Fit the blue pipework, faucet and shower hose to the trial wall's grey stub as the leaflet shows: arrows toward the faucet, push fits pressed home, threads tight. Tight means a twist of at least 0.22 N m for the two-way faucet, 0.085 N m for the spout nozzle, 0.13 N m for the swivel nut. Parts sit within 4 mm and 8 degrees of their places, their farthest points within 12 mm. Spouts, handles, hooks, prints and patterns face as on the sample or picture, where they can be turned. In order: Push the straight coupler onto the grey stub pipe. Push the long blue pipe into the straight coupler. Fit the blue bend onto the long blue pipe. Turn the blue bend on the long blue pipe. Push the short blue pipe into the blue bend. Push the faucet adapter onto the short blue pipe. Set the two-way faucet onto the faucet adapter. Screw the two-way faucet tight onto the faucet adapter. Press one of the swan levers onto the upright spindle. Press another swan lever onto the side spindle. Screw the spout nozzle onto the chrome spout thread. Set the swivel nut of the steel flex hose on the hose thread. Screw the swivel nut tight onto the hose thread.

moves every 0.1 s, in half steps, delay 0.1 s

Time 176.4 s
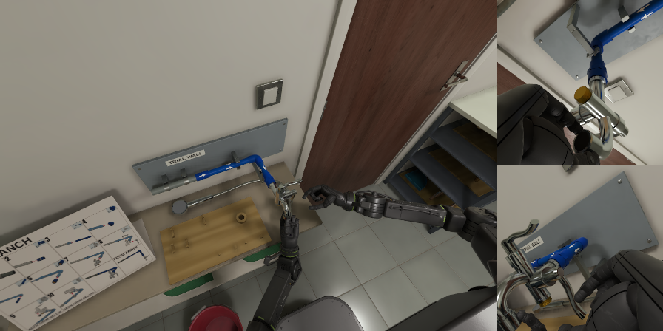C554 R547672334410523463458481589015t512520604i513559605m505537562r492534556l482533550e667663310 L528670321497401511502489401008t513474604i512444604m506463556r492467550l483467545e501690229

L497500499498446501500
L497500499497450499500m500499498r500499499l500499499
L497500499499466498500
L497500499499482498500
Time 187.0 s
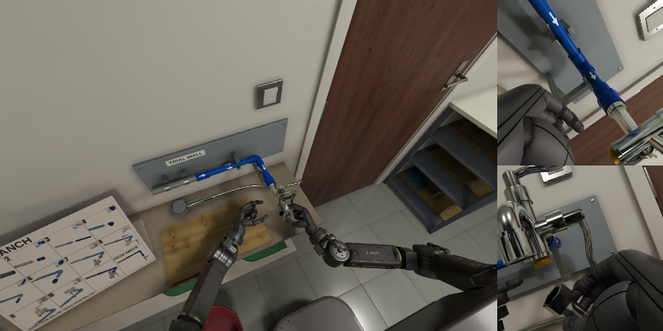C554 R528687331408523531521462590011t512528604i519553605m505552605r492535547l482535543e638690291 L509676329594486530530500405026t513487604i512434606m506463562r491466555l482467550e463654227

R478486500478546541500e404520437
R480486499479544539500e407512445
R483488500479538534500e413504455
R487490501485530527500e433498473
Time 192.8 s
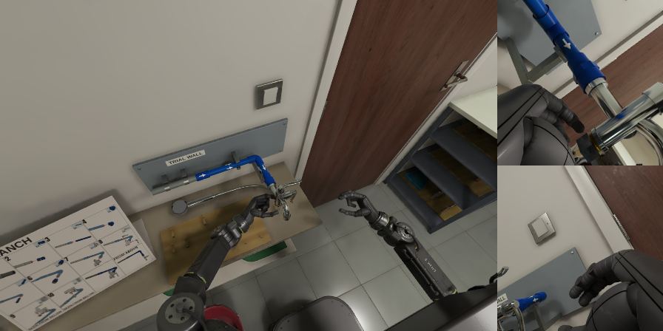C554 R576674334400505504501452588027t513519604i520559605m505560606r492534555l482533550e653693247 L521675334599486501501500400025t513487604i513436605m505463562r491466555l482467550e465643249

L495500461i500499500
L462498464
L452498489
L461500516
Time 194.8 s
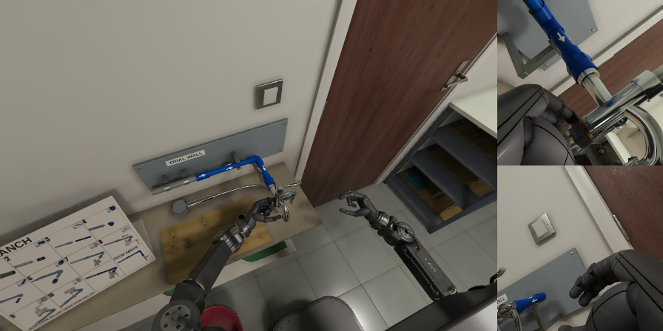C554 R576674334400505504501452588027t513519604i520559605m505560606r492534555l482533550e653693248 L520675329599486502502500400029t513487604i512428605m505464562r491466555l482467550e464643245

L502498532i501508500
L543498532i500504500
L553498509i500501500
L537498479i500499500
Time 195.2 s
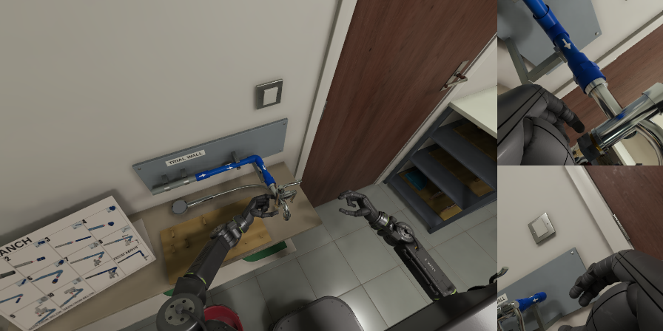C554 R576674334400505504501452588027t513519604i520559605m505560606r492534555l482533550e653693248 L521675334599486501501500400025t513487604i513436605m505464562r491466555l482467550e465643248

L496498463
L462498464
L452498489
L461500516
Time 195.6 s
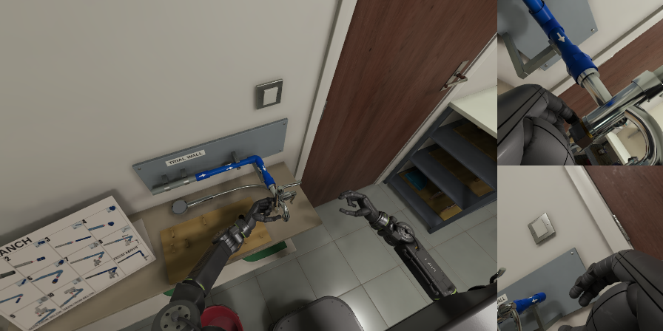C554 R576674334400505504501452588027t513519604i520559605m505560606r492534555l482533550e653693248 L520674329599486502502500400029t513487604i513428606m505463562r491466555l482467550e464643245

L502498532i500508500
L543498532i500504500e518504534
L553498509i500501500e509502516
L537498479i500499500
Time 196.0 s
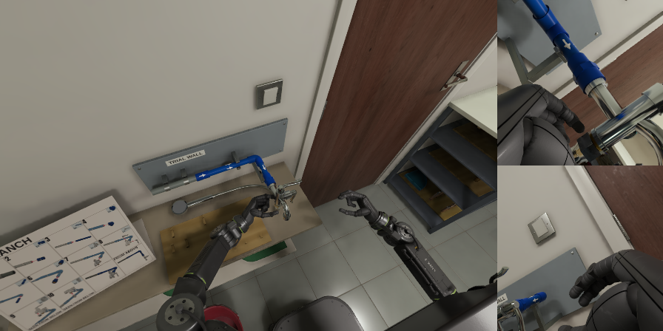C554 R576674334400505504501452588027t513519604i520559605m505560606r492534555l482533550e653693248 L521675334599486501501500400025t513487604i513435606m505464562r491466555l482467550e465643248

L495498461
L464498463
L452498489
L461500516i500506500
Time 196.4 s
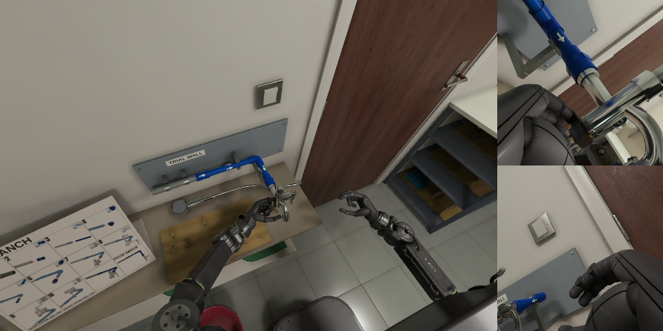C554 R576674334400505504501452588027t513519604i520559605m505560606r492534555l482533550e653693247 L520674329599486502502500400029t513487604i512428606m505464562r491466555l482467550e464642245

L502500532i500508499
L543498532
L553498509i500501500
L535498480i500499500
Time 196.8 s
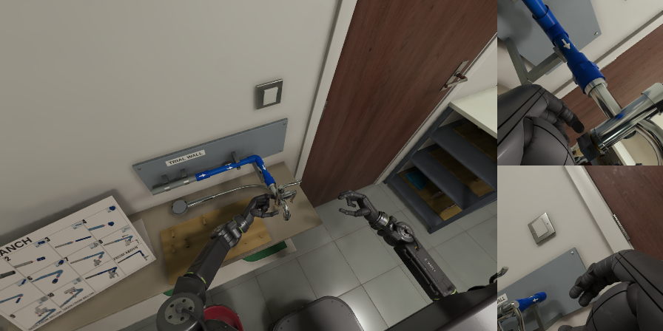C554 R576674334400505504501452588027t513519604i520559605m505560606r492534555l482533550e653693247 L521674334599486501501500400025t513487604i513436605m505464562r491466555l482467550e465642249

L495498461
L464498463
L452498489i500501500
L461500516
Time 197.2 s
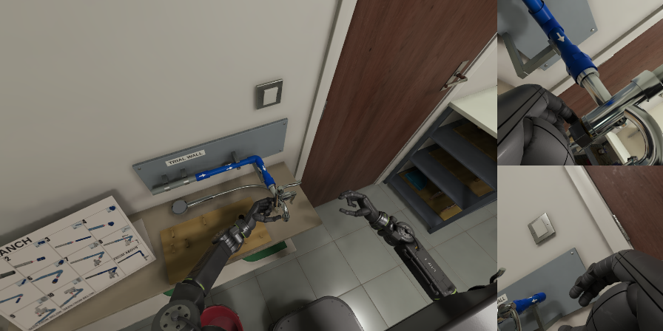C554 R576674334400505504501452588027t513519604i520559605m505560606r492534555l482533550e653693247 L520674329599486502502500400029t513487604i512428605m505463562r491466555l482467550e464642245

L502498532i501508500
L543498532
L553498509i500501500
L535498480i500499500
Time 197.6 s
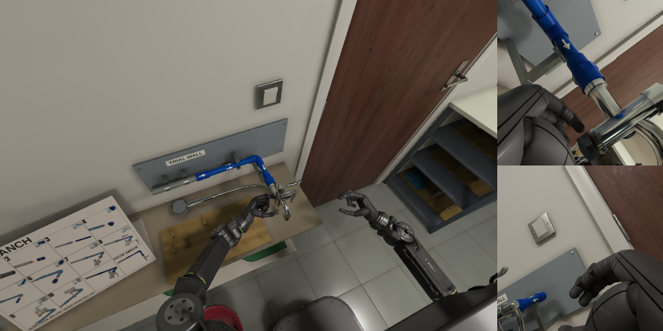C554 R576674334400505504501452588027t513519604i520559605m505560606r492534555l482533550e653693247 L521674334599486501501500400025t513487604i513436605m505464562r491466555l482467550e465643248

L496498463
L464498463
L462500474
L475500486i500506500
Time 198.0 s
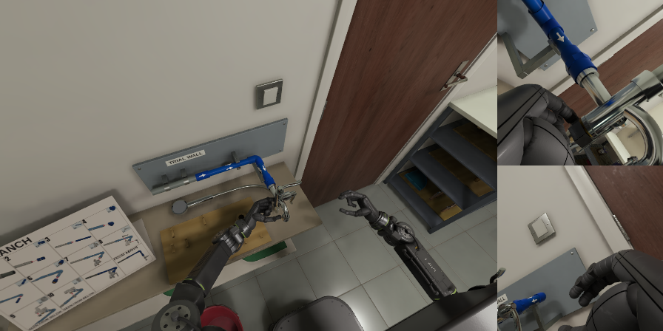C554 R576674334400505504501452588027t513519604i520559605m505560606r492534555l482533550e653693247 L520674329599486502502500400029t513487604i513427605m505463562r491466555l482467550e464642245

Li500510500
Li500511500
Li500511500
Li500512500
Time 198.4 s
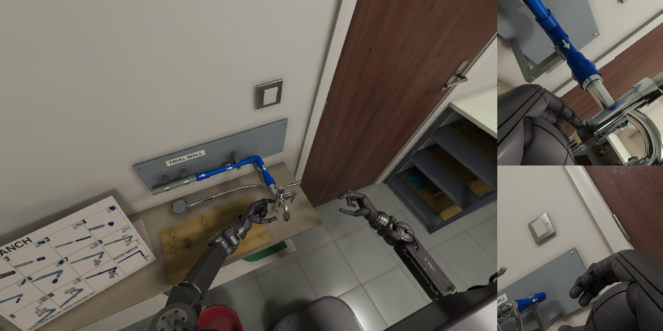C554 R576674334400505504501452588027t513519604i520559605m505560606r492534555l482533550e653693247 L517674328599486502502500400029t513487604i512429605m505463562r491466555l482467550e463642243

L505498496i501512499
Li501513499
R503498497 Li501513499
Li501513499
